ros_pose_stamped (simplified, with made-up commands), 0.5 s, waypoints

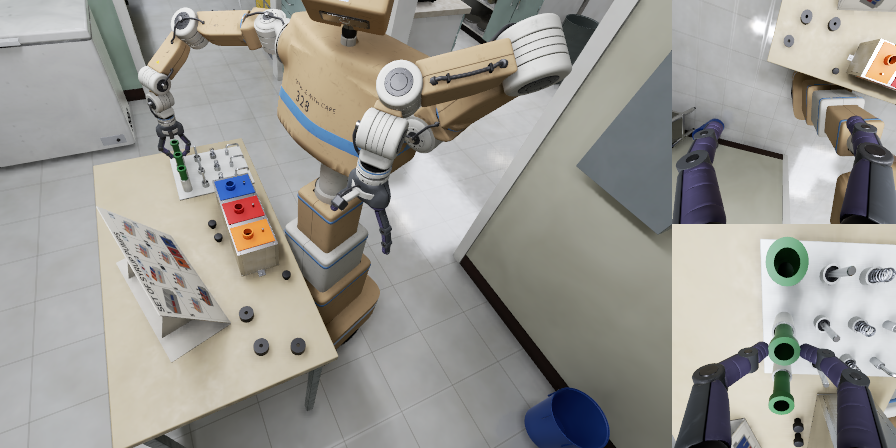R 304 -550 126, 0 0 -100, -94 35 0, 29, tips 0 -23 146, 0 23 146. L 287 331 517, 0 0 -100, 0 -100 0, 126, tips 0 75 146, 0 -74 147. Base. Camera 688 586 1093, -49 -39 -78, -71 70 10
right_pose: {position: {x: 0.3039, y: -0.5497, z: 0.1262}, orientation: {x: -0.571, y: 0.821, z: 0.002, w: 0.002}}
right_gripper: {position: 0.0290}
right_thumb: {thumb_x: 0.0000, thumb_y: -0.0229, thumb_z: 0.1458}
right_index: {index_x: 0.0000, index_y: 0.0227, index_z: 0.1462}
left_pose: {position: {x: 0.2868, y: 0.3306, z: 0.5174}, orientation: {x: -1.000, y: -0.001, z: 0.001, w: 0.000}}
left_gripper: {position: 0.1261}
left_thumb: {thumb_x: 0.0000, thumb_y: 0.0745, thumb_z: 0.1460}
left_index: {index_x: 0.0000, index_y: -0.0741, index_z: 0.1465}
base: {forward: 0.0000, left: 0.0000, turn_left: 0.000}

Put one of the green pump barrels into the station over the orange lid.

right_pose: {position: {x: 0.3037, y: -0.5493, z: 0.1633}, orientation: {x: -0.572, y: 0.820, z: 0.000, w: 0.003}}
right_gripper: {position: 0.0111}
right_thumb: {thumb_x: 0.0000, thumb_y: 0.0031, thumb_z: 0.1347}
right_index: {index_x: 0.0000, index_y: -0.0131, index_z: 0.1286}
left_pose: {position: {x: 0.2865, y: 0.3311, z: 0.5173}, orientation: {x: -1.000, y: 0.000, z: 0.001, w: -0.001}}
base: {forward: -0.0002, left: -0.0005, turn_left: -0.001}
